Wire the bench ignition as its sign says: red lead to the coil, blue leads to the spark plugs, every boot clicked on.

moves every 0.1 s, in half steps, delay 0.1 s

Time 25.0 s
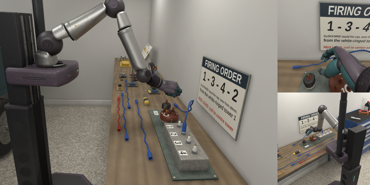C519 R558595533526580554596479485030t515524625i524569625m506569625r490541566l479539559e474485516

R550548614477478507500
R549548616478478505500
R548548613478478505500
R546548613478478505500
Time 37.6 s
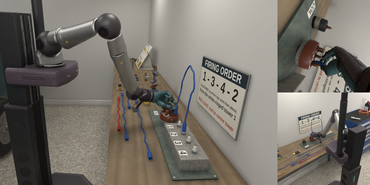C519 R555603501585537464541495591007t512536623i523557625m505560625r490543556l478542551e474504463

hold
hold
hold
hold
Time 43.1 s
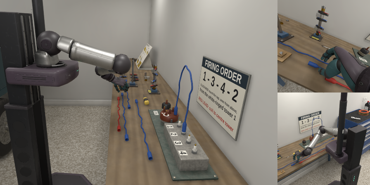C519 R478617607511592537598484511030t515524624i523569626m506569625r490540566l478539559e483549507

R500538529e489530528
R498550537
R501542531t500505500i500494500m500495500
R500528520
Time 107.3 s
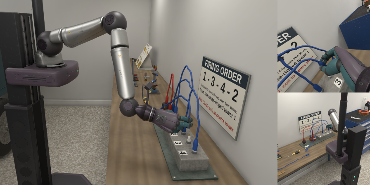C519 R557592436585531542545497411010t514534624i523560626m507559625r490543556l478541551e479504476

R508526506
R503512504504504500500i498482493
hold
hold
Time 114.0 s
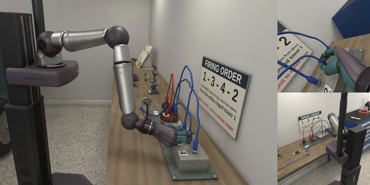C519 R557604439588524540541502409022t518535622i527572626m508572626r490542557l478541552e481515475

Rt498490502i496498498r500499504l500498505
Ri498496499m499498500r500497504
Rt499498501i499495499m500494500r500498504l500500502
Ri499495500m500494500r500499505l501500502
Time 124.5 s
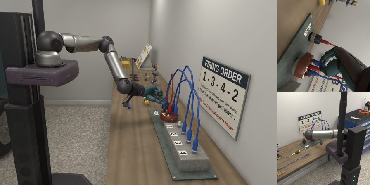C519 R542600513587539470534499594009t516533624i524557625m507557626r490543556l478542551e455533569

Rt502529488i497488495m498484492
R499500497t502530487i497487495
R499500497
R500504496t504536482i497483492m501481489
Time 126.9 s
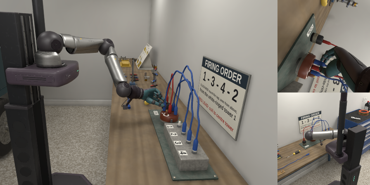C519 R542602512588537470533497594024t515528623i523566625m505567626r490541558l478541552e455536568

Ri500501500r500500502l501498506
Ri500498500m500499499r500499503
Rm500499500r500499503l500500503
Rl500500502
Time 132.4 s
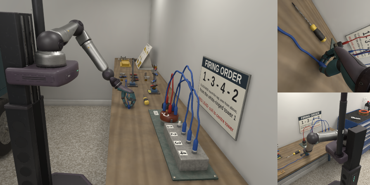C519 R494626562513595472599488509014t514530624i524560626m506559626r490541566l478539559e406511587

Rt503524491i498488495m499491494r500500497l501500497
Rt504531487i497485494m499487493r500500497
Rr500500497l501500498
Rt503522492i498489496m500492497r500500497l501500498
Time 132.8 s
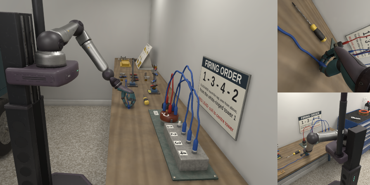C519 R493626562513595472599489509010t514533624i523559625m506558624r490540563l479540556e406512587

Rt503520493m500493497r500500497l500500498
R500496496r500500497l500500498
R500472496506500496500r500500497l500500498
R499442493514500493500l500501498
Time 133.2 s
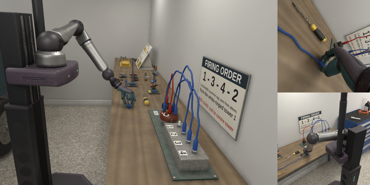C519 R493626562513595472599489509011t514533624i523559625m506558624r490540560l479540554e407510587

R500416491524502487500r500501498l500501498
R500408480533502482500r500501498
R508418460537504478500
R517432435540506477500t503523491i498488495m500491496r500501499l500501499
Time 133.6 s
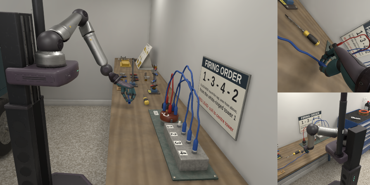C519 R494613560521597485598480505011t514533624i523559625m506558624r490541557l479541552e420488577

R529450405542510478500t504526490i498486495m499490496
R536464386543512478500t504529488i498485494m499488495r499501499
R540472373543512478500r499501499e634516431
R540476368543512478500e633532428
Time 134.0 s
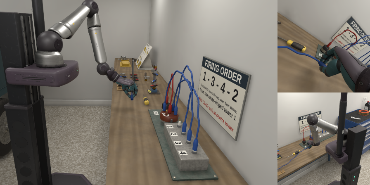C519 R500604545534594506594466493010t514533624i524559625m506558625r490542556l478542551e441484565

R540476368542512480500m500488494r500501500e625542422
R540476368542514480500e621546411
R541476367542516480500e612548403
R541476367542516480500e602546396
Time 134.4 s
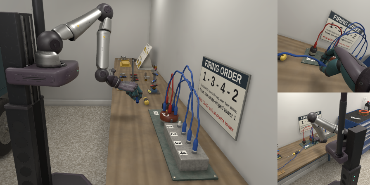C519 R507600524546585525588459477010t514533624i525558625m507558624r490543556l478542551e462491550

R543476367542518482500e588540384
R542476369541520484500t504526489i496487495m499490495e573532382
R542476369543522485500t503520492i497490496m499493496r500501499e560524382
R542476369542522486500m499493497e548518383
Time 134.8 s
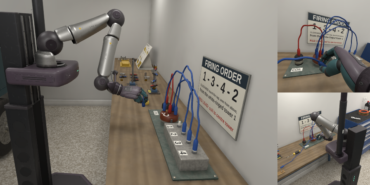C519 R515596502558572539580458457010t514533624i524559625m507558624r490543556l478542551e476497531

R542476369542524486500t504520493e537512385
R543476372539524487500e526506388
R544478375539524487500e517502393
R550478384541524488500e509498405
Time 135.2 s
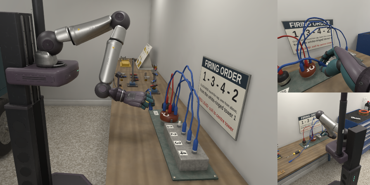C519 R523591480569556546570466437011t514533624i524559625m507558625r490544556l478542551e481499511

R566480412540526490500
R585482447541526493500t505522492i498489496m499491496
R605488488537526496500t505525490i498488495m499490495
R616494517537526497500t506528488i497486494m499488494e493482506
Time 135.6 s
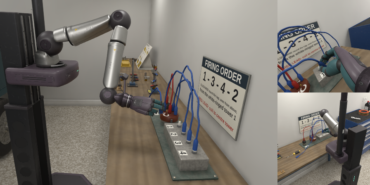C519 R536588466578541547558479421011t514533624i524558625m507558624r490544556l478542551e481497501

R604516529533524500500t506529487e501504516
R579536530529522500500
R547548522522518501500
R524544514515512501500
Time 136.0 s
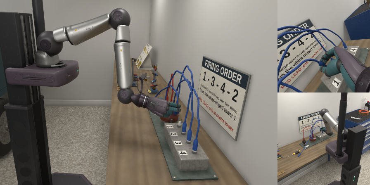C519 R553590470585531543546495412010t514533624i523559625m507558624r490544556l478542551e482499503

R510528507
R501512503504502500500
R500502500502502501500
hold
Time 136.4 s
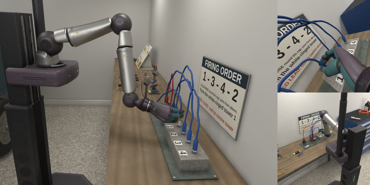C519 R556595471586529541543500410010t514533623i523559625m507558624r490544556l478542551e483502502

R498498499
hold
hold
hold
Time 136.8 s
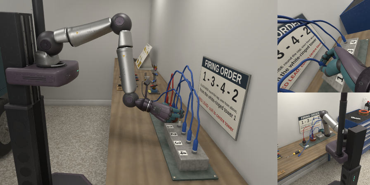C519 R556595471587529540542500409010t514533623i523559625m507558624r490544556l478542551e482502502

hold
R497498501
hold
hold
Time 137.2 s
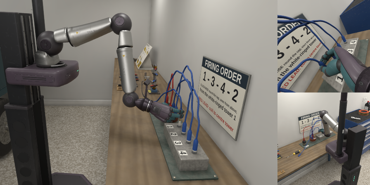C519 R556595471587529540542500409010t514533623i523559625m507558624r490544556l478542551e482502502

R497504501501500503500
R497510501
R499518502500500504500
R497520501
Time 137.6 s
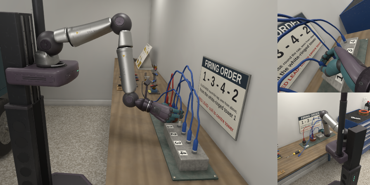C519 R556597471586531541542501409010t514533623i523559625m507558624r490544556l478542551e483502502

R498522499
R498520499
R498516499
hold
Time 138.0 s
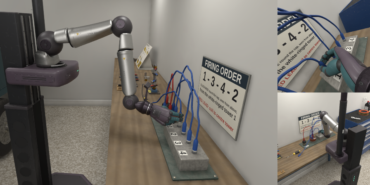C519 R556601471586531540542501409010t514533624i523559625m507558624r490544556l478542551e484505502

hold
hold
R499506502t508541477i496478490m498481490r500499501
R498510504t510548469i496473487m498477487
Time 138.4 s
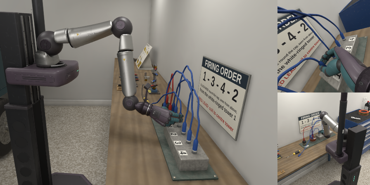C519 R556601471586531540542501409009t515534623i526558625m507558624r490543556l478542551e484506502

R497514505t509550467i492473487m498475486
R497518505m498474485r500501499
R497524507i492470484
R496528509
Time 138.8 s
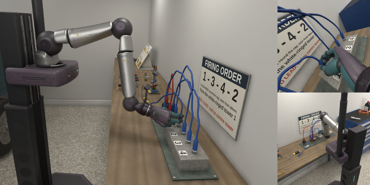C519 R556603472586531540542500409008t515536623i525560626m505559625r490543556l478542551e484508502

R496526509
R497528512
R497530512i492470485e505524504
R497530512503498504500e504522511
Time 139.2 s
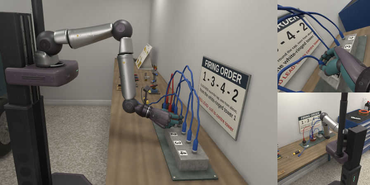C519 R556603471587530540542499409008t517536623i526561626m506558625r490543556l478542551e484509502

R496530514e504520506
hold
hold
hold
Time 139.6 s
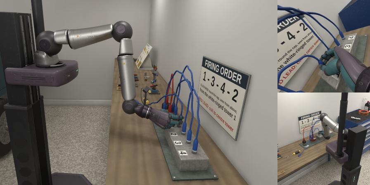C519 R556604471587528540542499409008t518537623i526561627m506559625r490543556l478542551e485510502

R493528519
R493528523
R493528525
hold
R499522513
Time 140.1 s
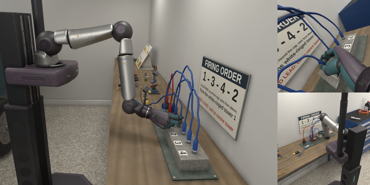C519 R555604472587529540542499409008t516538623i526562627m506561626r490543556l478542551e485511503

R502522505
hold
R502522505
hold
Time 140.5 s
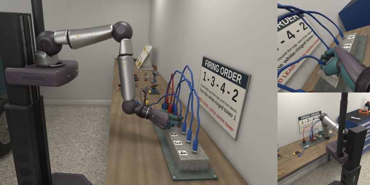C519 R555604472587529540542499409008t516538623i526561627m506560625r490543556l478542551e485511502

hold
R499506506501500503500t503526488i495483494m500485493
R496494503500500500500t500501500i500499500m500499500
R496492503t500498500i500502500m499502500
Rt500497500i500504500m499504500
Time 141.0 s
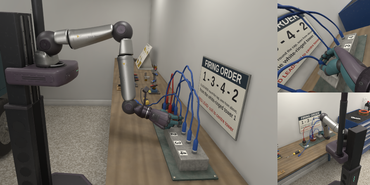C519 R555604472587529540542499409012t516535624i527563627m506562626r490543556l478542551e485510502

Rt500492500i499508499m500508500r500499502l500499501
Rt500490500i498505498m501508499r500496504l501497503
Rt500494501i498502499m501504500r500499505l501498505
Ri498498500m500498500r500499503
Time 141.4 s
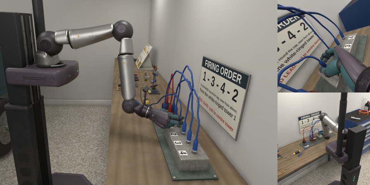C519 R555603472587529540542499409028t516526624i525569625m506570625r490541560l479539554e484509502

Rt500500501i499498500m500497500r500501504l500500502
Rl500500502
Rr499500503
R487488494498498499500t499498500i500502500m500502500l500500502
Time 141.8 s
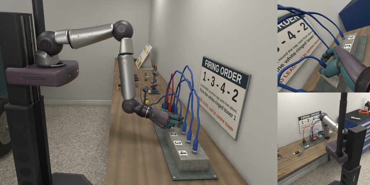C519 R555603472587529540542499409026t516526625i524567625m506567625r490541563l479539557e484509502

R467472485496496500500r500500502
R446456479490488502500r500500501l500500502e491464496
R429452482485478504500r500499501e490462498
R423462508478468505500r500499501l501500501e492472512
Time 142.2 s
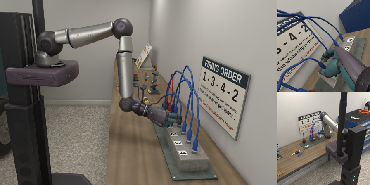C519 R549599470585531542546496411029t515524625i524569625m506569625r490541565l478539559e483504502

R426482549475464506500
R431500585473462505500
R435510606473462505500
R435512611473462505500e495508571
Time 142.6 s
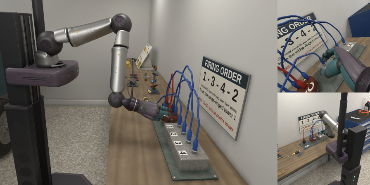C519 R537596479574541554563486424029t515524625i524569625m506569625r490540566l479539560e482502508

R436512612473462505500e491508575
R436512612473462505500e487506580
R440512613473462505500e482502580
R445512613473462505500e477498582
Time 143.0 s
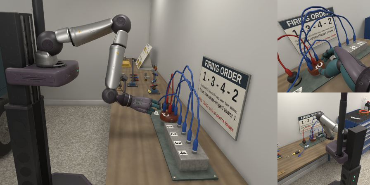C519 R525599499559553561579477443029t515524625i524569625m506569625r490540566l479539560e480503522

R451512614473462505500e472494584
R455512614473462505500e465490583
R462512615473462505500e459484587
R468512615475464506500e453480582
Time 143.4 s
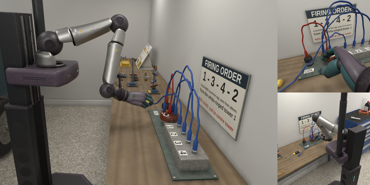C519 R517602519543565562590473466029t515524625i524569625m506569625r490540566l479539560e475501536

R474514616475464506500e449476580
R480512617473464505500e443474575
R486512619473462505500e440472571
R488512620472462507500e436472565
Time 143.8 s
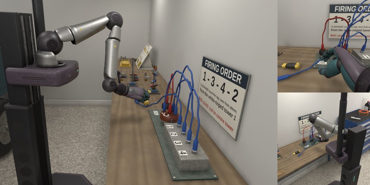C519 R512605539528576559596473491029t515524625i524569625m506569625r490540566l479539560e465497550

R490512619472462507500e437472559
R490512619472462507500e438474552
R490512619473462505500e440478547
R490520606473464505500
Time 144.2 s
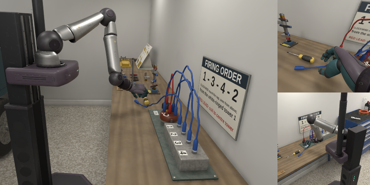C519 R510608560512586550596477517029t515524625i524569625m506569625r490540566l479539560e455493559

R492534582473464505500
R496544551478470505500
R498542523483478503500
R499528506490486502500
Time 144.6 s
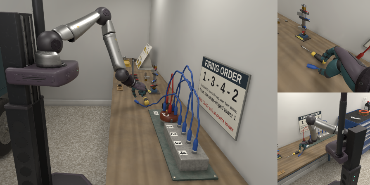C519 R509614573500593538591484539029t515524625i524569625m506569625r490540566l479539560e452495563

R498514499
hold
hold
hold
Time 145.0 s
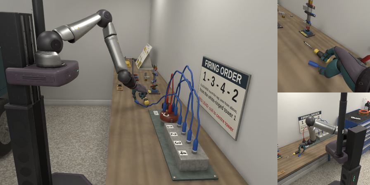C519 R509617574498594535589486543029t515524625i524569625m506569625r490540566l479539560e453496563

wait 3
R496520514505498498500
R493540528509498500500e508548515
R493550534509498500500
R492542532504498500500t500506500i500495500m500495500
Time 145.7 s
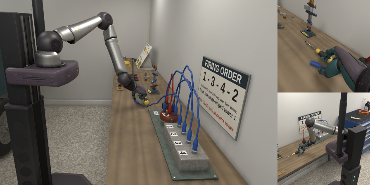C519 R508622578497592538589485543029t515524625i524569625m506569625r490540566l479539560e454502565

R493528519
R494516508t500506500i500495500m500495500
Rt500505500i500495500m500495500
Rt500505500i500495500m500495500
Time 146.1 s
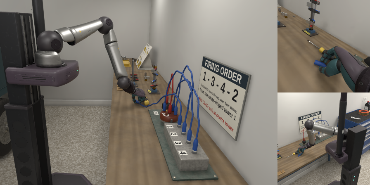C519 R507626580497592539588484544016t515531625i524563626m506563625r490540566l479539560e454505566

Rt500505500i500495500m500495500
R500502500t499500500i500498500m500495500
Rt500512496i499495498m500495497r500500499l500500499
Rt502523491i498490496m500491495r500500497l500500497
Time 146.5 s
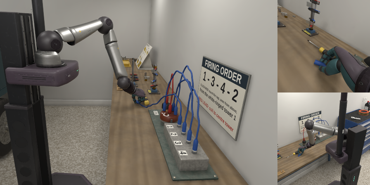C519 R507626580497592539589484544012t516533625i524559626m506559626r490540566l479539559e454505566

Rt503532485i497486494m499487492
Rt503530487m499486493r500500497l501501497
Ri497485494m499485493r500500497
Ri498485494l501501498
